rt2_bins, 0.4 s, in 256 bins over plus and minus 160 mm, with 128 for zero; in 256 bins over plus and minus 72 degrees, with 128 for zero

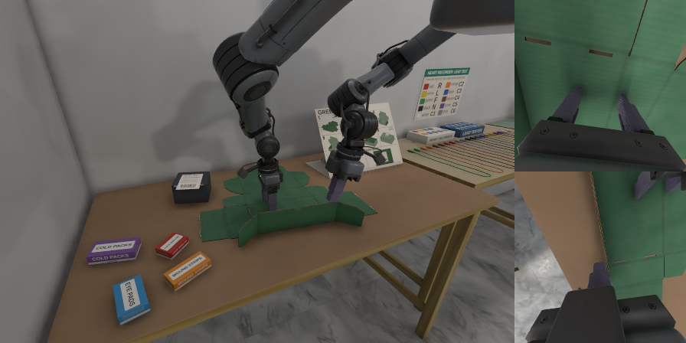R 236 101 106, 12 15 -98, 90 -42 5, 0. L 437 164 15, -2 -4 -100, 90 -43 0, 65. Base. Camera -110 644 461, 72 -56 -41, -62 -78 -1

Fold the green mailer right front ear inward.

0 93 115 107 142 125 130 255 128 128 128 128 128 128 76 128 128 128
